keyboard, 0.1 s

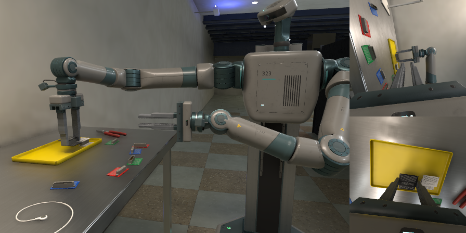R -379 230 857, 1 100 0, 22 0 98, 59. L -109 150 804, -99 0 13, 0 -100 1, 19. Camera 274, 0 17 99, 100 0 0

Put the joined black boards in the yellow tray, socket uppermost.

R> f2 x9
